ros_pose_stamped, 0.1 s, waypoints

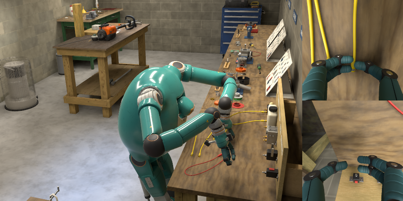R 438 -346 105, 41 -10 -90, 2 99 -10, 21, tips 0 -20 129, 12 18 130, -12 18 130. L 362 24 -2, 0 0 -100, 100 -2 0, 2, tips 0 12 128, 12 -6 130, -12 -8 129. Base. Camera 520 -1679 954, -30 88 -38, 95 31 -3
right_pose: {position: {x: 0.4380, y: -0.3460, z: 0.1046}, orientation: {x: 0.001, y: 0.976, z: -0.050, w: 0.213}}
right_gripper: {position: 0.0205}
right_thumb: {thumb_x: 0.0000, thumb_y: -0.0195, thumb_z: 0.1292}
right_index: {index_x: 0.0115, index_y: 0.0181, index_z: 0.1301}
right_middle: {middle_x: -0.0115, middle_y: 0.0181, middle_z: 0.1301}
left_pose: {position: {x: 0.3615, y: 0.0237, z: -0.0018}, orientation: {x: -0.715, y: -0.699, z: 0.001, w: 0.002}}
left_gripper: {position: 0.0020}
left_thumb: {thumb_x: 0.0000, thumb_y: 0.0116, thumb_z: 0.1276}
left_index: {index_x: 0.0115, index_y: -0.0064, index_z: 0.1297}
left_middle: {middle_x: -0.0115, middle_y: -0.0084, middle_z: 0.1293}
base: {forward: 0.0000, left: 0.0000, turn_left: 0.000}

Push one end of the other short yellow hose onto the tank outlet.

right_pose: {position: {x: 0.4381, y: -0.3457, z: 0.1045}, orientation: {x: 0.001, y: 0.976, z: -0.050, w: 0.212}}
right_gripper: {position: 0.0209}
right_thumb: {thumb_x: 0.0000, thumb_y: -0.0197, thumb_z: 0.1293}
right_index: {index_x: 0.0115, index_y: 0.0184, index_z: 0.1302}
right_middle: {middle_x: -0.0115, middle_y: 0.0184, middle_z: 0.1302}
left_pose: {position: {x: 0.3616, y: 0.0238, z: -0.0040}, orientation: {x: -0.715, y: -0.699, z: 0.001, w: 0.002}}
left_gripper: {position: 0.0000}
left_thumb: {thumb_x: 0.0000, thumb_y: 0.0012, thumb_z: 0.1209}
left_index: {index_x: 0.0115, index_y: 0.0032, index_z: 0.1242}
left_middle: {middle_x: -0.0115, middle_y: 0.0011, middle_z: 0.1239}
base: {forward: 0.0004, left: 0.0002, turn_left: 0.000}
